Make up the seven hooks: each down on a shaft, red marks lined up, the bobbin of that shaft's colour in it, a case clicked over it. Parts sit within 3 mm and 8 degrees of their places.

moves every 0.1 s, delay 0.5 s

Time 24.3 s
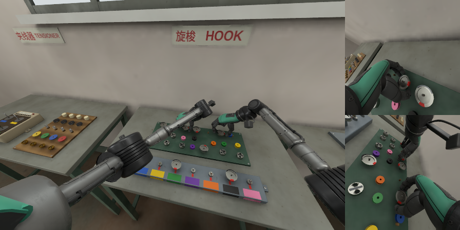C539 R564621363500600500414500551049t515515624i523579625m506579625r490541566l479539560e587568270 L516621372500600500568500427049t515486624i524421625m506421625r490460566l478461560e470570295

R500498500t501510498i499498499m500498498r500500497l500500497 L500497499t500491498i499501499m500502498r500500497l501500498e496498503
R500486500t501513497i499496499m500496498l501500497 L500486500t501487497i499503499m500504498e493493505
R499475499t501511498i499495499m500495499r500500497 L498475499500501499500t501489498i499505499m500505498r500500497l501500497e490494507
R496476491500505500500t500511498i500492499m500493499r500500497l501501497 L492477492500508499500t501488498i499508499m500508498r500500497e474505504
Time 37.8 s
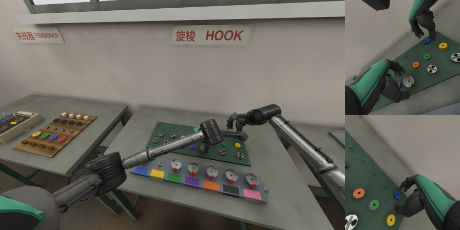C539 R576614359499600499495501600047t515516624i524577625m506578626r490540566l479539560e601576253 L535614334500600500491500400048t515485624i524421625m506421626r490460566l478461560e451584288

hold
hold
R500502500t500505500i500495500m500495500 L500514500
R500506500 L500525501
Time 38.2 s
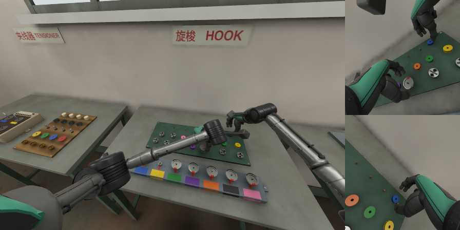C539 R576614362500600500498500600047t515516624i524577625m506578626r490540566l479539560e599575256 L536614336500600500496500400048t515485624i524421625m506421626r490460566l478461560e454584289

R499514499t500505500i500495500m500494500 L500521501
R500518500t500502500i499499500m500499500
R500517500t500506499i499497499m500497499r500500499l500500499
R500513500t499500500i500499500m500499500r500499500l500499500
Rt500504499i500497500m500497499r500500499l500500499
R499502499t500499500i500500501m500500501r500500501l500500501
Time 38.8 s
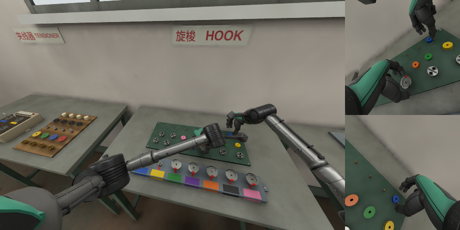C539 R576615362500600500498500600040t515519624i524574625m506574626r490540566l479539560e599576256 L536619336500600500496500400048t515485624i524421625m506421626r490460566l478461560e453585287

hold
R500500500i500501500m500501500
Rt500501501i500497500m500497500 Lt500497500i500503500m500503500
R500500500499499500500t500507501i500491500m500491500 L500500500500501500500t500492500i500508500m500509500
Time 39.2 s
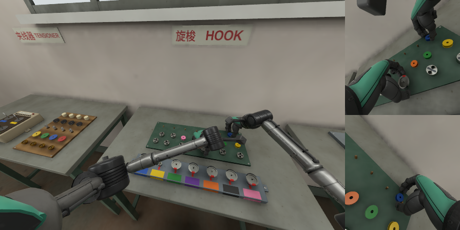C539 R576622362500600500498500600032t515524624i523571625m506571625r490540566l479539559e597578255 L536621336500600500496500400048t515485624i524421625m506421626r490460566l478461560e453586287

R500500500499498500500t500512500i500488500m500488500 L500500500500502500500t500488500i500512500m500513500
R500500500500498500500t500505499i500498499m500498499 Lt500499500i500502500m500501499
Rt500507498i500498499m500498498r500500498l501500499 Lt500496499m500500498r500500499l501499499
Rt501512496i499496498m500496497r500500497l501500497 Lt500490498i499500499m500502498r500500497l501500497
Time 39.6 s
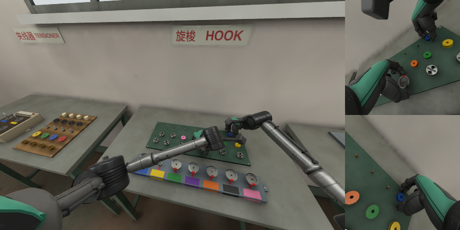C539 R576623362500600501498499600032t515523624i523570626m506570625r490540567l478539560e597578255 L536621336500600500496500400048t515485624i524421625m506422626r490460566l478461560e453586287

R500498500t501513496i499494498m499493497r500500497 L500497500t501488498i499504499m500505499l501499497
R500486500i499494498r500500497l501500497 L500486500t501490498r500500497
R498475499500499500500t501511497r500500497l501500497 L497475499500501500500t501489498i499507499m500509498r500500497l501499497
R487477495500495500500r500500497 L487477499500506500500
